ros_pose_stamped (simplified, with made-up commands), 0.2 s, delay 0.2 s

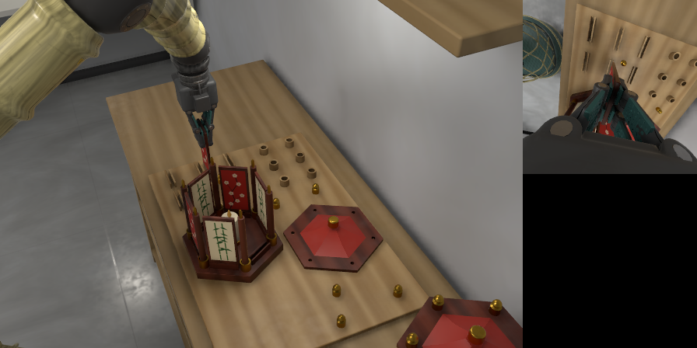R 748 -7 193, 0 -1 -100, 97 -25 0, 5. Base. Camera 274 -974 974, 41 64 -65, 81 -58 -5
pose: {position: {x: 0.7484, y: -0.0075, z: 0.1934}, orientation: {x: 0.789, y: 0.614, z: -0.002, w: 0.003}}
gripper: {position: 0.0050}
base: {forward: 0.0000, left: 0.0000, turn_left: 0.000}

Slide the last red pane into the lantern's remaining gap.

pose: {position: {x: 0.7706, y: -0.0448, z: 0.2811}, orientation: {x: 0.830, y: 0.558, z: -0.001, w: 0.004}}
gripper: {position: 0.0000}
